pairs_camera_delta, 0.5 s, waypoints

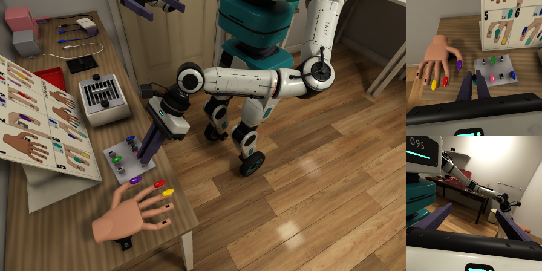R -119 -401 699, 74 60 -30, -65 51 -57, 128. L -167 59 606, -53 75 40, -57 -66 50, 13. Base. Camera 598, 3 -63 -77

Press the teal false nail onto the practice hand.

R: position x=+0 y=+0 z=+0 | L: position x=+88 y=+59 z=-75 rotation rx=+0.1 ry=+4.0 rz=+4.3 grip=-12
